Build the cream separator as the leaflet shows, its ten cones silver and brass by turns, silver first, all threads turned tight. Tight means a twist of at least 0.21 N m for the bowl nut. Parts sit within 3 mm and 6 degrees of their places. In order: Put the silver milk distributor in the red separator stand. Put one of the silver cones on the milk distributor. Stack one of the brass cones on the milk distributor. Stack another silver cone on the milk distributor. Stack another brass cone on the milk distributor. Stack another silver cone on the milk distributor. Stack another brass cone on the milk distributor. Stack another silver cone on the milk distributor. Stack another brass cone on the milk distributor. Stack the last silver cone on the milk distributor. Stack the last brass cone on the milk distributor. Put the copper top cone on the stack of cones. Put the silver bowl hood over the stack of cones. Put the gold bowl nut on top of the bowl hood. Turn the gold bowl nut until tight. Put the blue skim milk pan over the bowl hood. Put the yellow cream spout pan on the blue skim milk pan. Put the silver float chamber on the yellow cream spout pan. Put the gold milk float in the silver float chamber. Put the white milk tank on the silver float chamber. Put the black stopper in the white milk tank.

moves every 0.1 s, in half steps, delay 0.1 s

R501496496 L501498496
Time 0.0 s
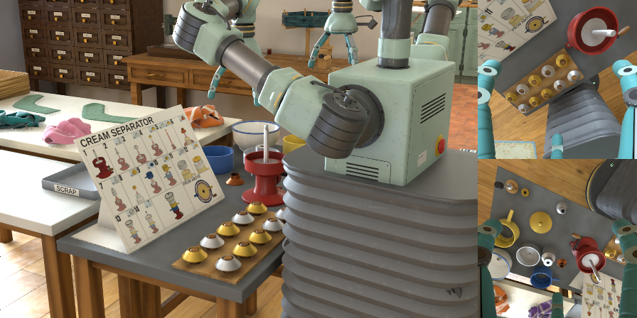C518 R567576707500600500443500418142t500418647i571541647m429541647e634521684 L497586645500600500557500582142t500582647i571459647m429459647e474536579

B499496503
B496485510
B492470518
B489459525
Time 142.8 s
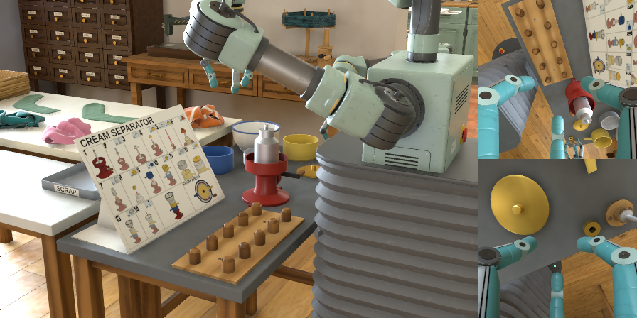C518 R578647730500600500598500519058t500463647i532519647m468518646e647576724 L489572613500600500404500530067t500542646i536479646m464479647e483533546

R561560550500422500500
R551552543502434501500
R537542531502448501500
R522526518502466501500
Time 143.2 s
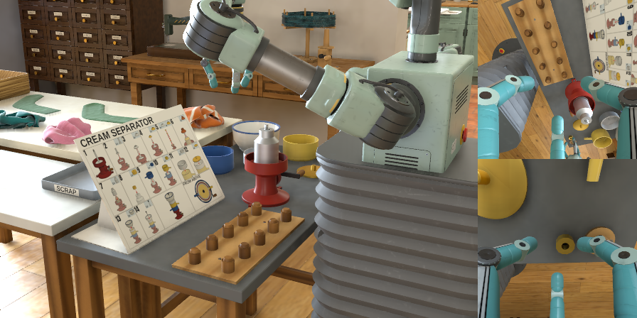C518 R587657738500600500583500556058t500463647i532519647m468518646e652577722 L489572613500600500404500530067t500542646i536479646m464479647e483533546

R512512507
R506502502500494500500
hold
hold
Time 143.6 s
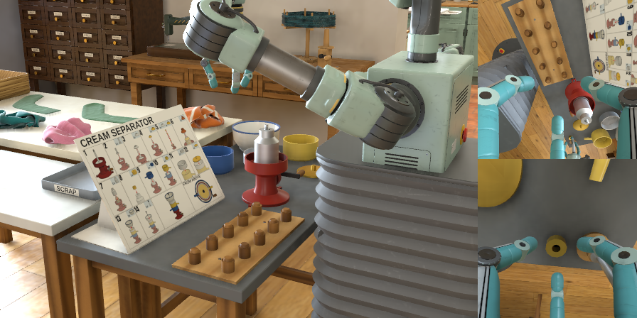C518 R588659739500600500578500563058t500463647i532519647m468518646e653577722 L489572613500600500404500530067t500542646i536479646m464479647e483533545

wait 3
R499496496
hold
hold
R499496498
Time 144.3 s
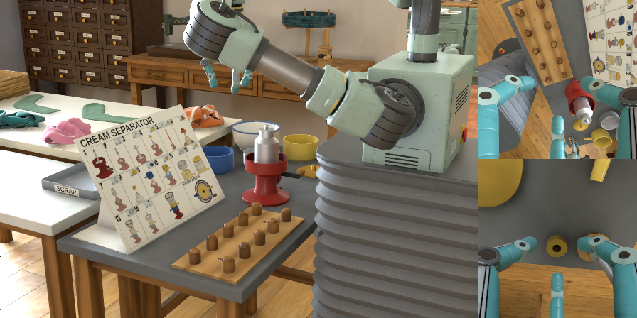C518 R588659739500600500578500563058t500463647i532519647m468518646e653577722 L489572613500600500404500530067t500542646i536479646m464479647e483533545

hold
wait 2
R501510498t500505500i496497500m504498501
R501522496
R501530496
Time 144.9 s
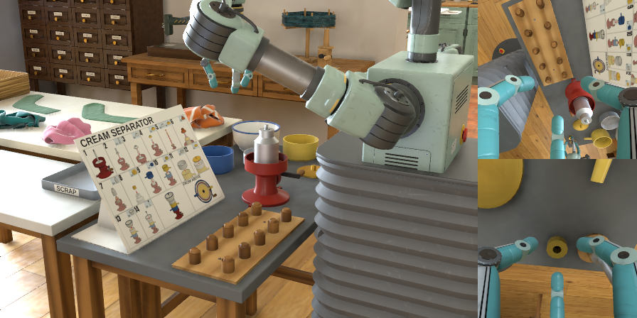C518 R588661739500600500578500562052t500466647i529517647m470517647e652577722 L489572613500600500404500530067t500542646i536479646m464479647e483533546

R501528498t500504499i495497499m504498499
R501518498t500501500i499500500m501499500
hold
Rt500499500
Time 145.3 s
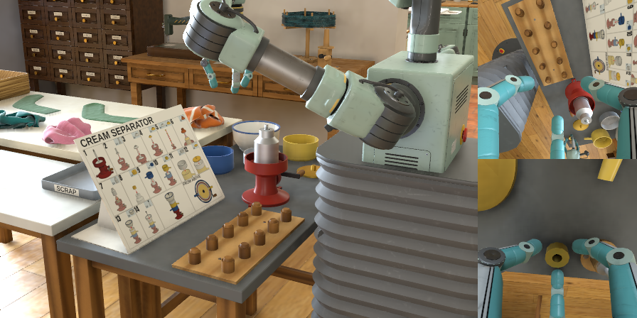C518 R588665739500600500578500562046t500469647i527515647m472516647e651578723 L489572613500600500404500530067t500542646i536479646m464479647e483533546

hold
Ri501500500
hold
Rt500508500i492495500m508495500
Rt500512500i489494500m511494500
Rt500512500i489494500m512494500
Rt500512500i490494499m511494499
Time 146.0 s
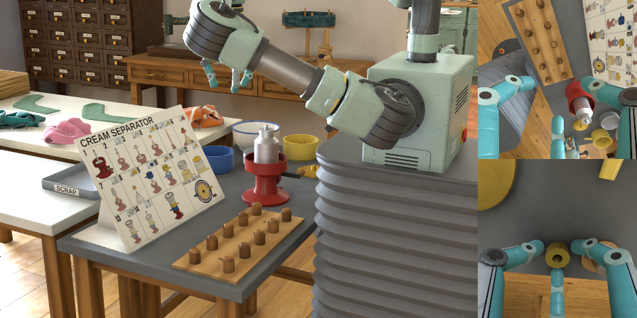C518 R588665739500600500578500562031t500477647i520512647m479512647e651578723 L489572613500600500404500530067t500542646i536479646m464479647e483533545

Rt500503498i494497497m506497497
Rt500508495i487493492m512492492
Rt500513492i480489488m519488488
Rt500510496i486493493m513492493
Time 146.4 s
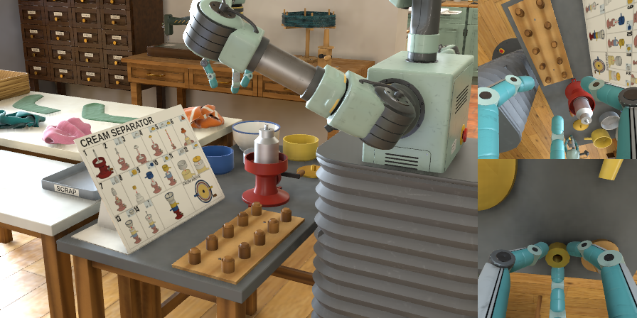C518 R588665739500600500578500562026t500479646i518510646m482510647e651578723 L489572613500600500404500530067t500542646i536479646m464479647e483533546

R499488496500496500500t500509496i487493494
R494472492500490500500
R482452483500478500500
R465436468500462500500
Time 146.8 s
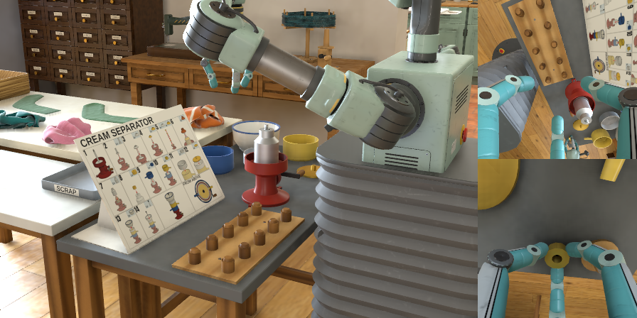C518 R587663738500600500576500565026t500478646i518510646m482510646e651577722 L489572613500600500404500530067t500542646i536479646m464479647e483533545

R447424451500446500500t500510495i486493493m513492493
R432416436500434500500t500512495i484492492m515491492
R424416428500430500500t500513494i483491491m517490491
R419416424500426500500t500514494i482490490m518490490e425486523 Le499502504
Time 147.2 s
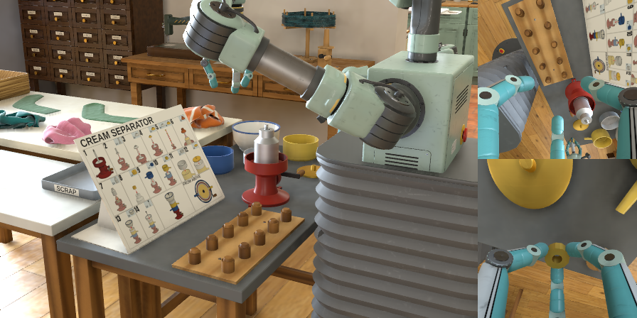C518 R578650730500600500551500586026t500479646i518510646m482510646e645577725 L489572613500600500404500530067t500542646i536479646m464479647e483533545

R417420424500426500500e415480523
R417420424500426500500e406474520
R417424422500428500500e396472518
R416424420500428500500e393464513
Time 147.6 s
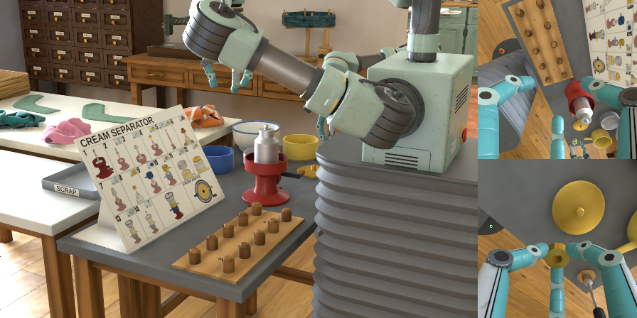C518 R563637718500600500509500600025t500479646i518510646m482510646e631573729 L489572613500600500404500530067t500542646i536479646m464479647e483533546

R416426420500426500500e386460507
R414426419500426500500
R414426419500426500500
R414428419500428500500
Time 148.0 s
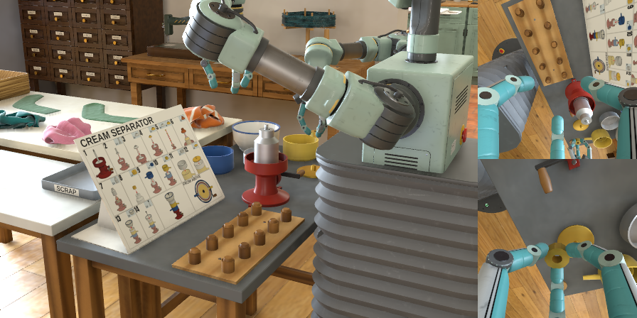C518 R548625704500600500466500594024t500480646i517510646m483510646e611565729 L489572613500600500404500530067t500542646i536479646m464479647e483533546

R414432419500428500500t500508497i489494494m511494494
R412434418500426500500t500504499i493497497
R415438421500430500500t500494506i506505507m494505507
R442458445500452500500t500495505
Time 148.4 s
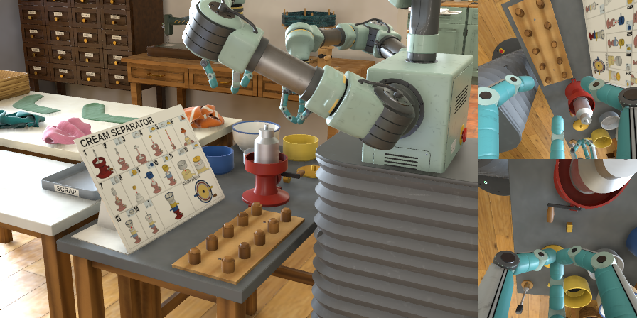C518 R533613691500600500429500570000t500490642i506502640m494502640e591556725 L489572613500600500404500530067t500542646i536479646m464479647e483533546

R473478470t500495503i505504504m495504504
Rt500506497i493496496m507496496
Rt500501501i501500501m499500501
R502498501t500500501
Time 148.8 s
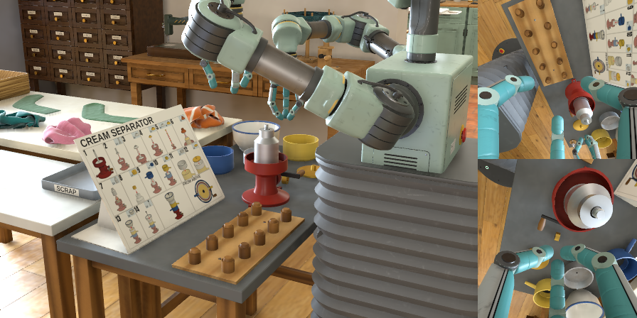C518 R527610686501600500419500558004t500488645i508505644m492505644e586554723 L489572613500600500404500530067t500542646i536479646m464479647e483533546

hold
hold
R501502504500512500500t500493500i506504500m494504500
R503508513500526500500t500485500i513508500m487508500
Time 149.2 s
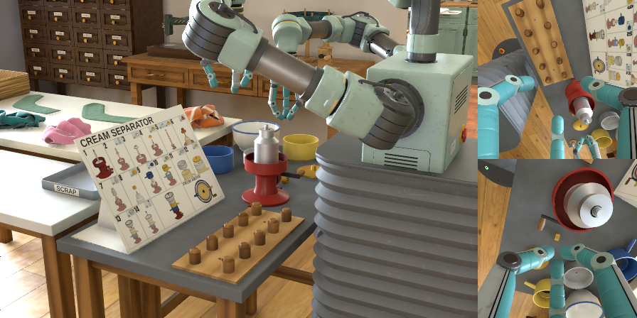C518 R527610686500600500419500559011t500486646i511506647m488506647e586554723 L489572613500600500404500530067t500542646i536479646m464479647e483533546

R502516523499546502500t500483500i516509500m485509500
R502524532499562502500i512507500m488507500
R501530535500574500500t500494500
R501536535500578500500
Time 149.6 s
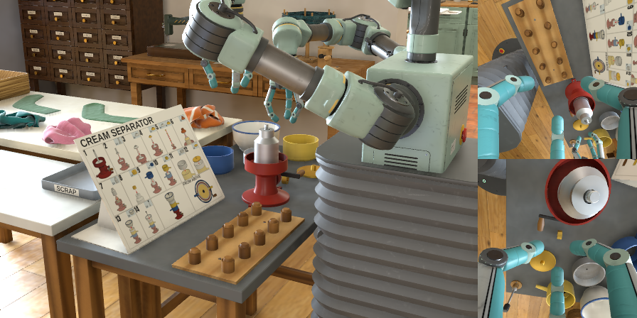C518 R527613690500600500439500579044t500469646i526515647m474515647e589558725 L489572613500600500404500530067t500542646i536479646m464479647e483533546

R502540532500580500500
R502542530500580500500
R501544527500580500500
R501544527502580501500
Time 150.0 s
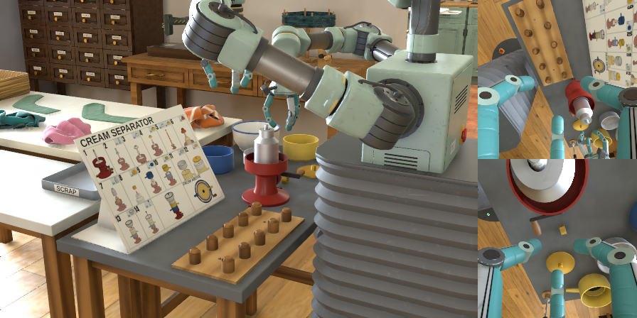C518 R527620696500600500482501598047t500468647i527516646m473516647e591564726 L489572613500600500404500530067t500542646i536479646m464479647e483533546

R502546523502582501500
R501546521502582501500
R501548519500580500500
R502550517500580500500
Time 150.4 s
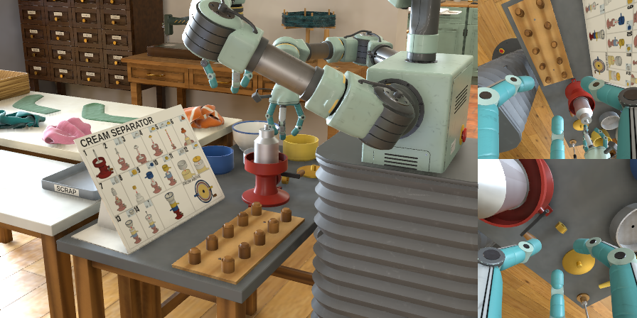C518 R527629701500600500530500595047t500468647i527516646m473516647e592571727 L489572613500600500404500530067t500542646i536479646m464479647e483533546

R500550515500580500500
R501552511502580501500
R501562511502570501500
R502574509501556502500
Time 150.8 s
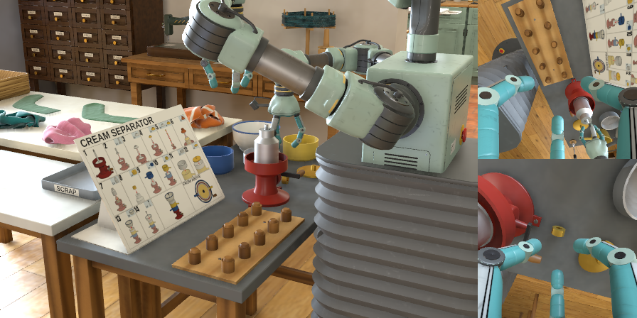C518 R527638703501600500570500571047t500468647i527516646m473516647e593578727 L489572613500600500404500530067t500542646i536479646m464479647e483533546

R502580507499534502500
R503582505
R501572502500506500500
R501560498
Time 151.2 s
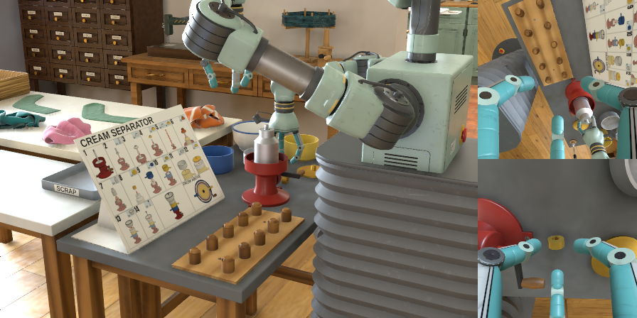C518 R527652705500600500583500555047t500468647i527516646m473516647e594587727 L489572613500600500404500530067t500542646i536479646m464479647e483533546

R501548498
R501538496
R501524498
hold
